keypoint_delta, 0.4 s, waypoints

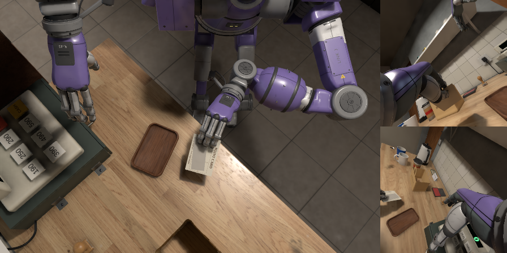R -207 579 281, 0 100 0, -1 0 -100, 96, tips 15 -12 123, 21 106 124, 4 106 125, -13 107 122. L 32 783 234, -38 51 -77, 24 86 45, 0, tips 15 -40 124, 21 -52 125, 4 -51 125, -13 -48 121. Camera 1804, 0 94 33, 100 0 0

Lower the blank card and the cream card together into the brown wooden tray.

R500500500 L401499533489514518486516517t501489496i499507497m500502498r500501499
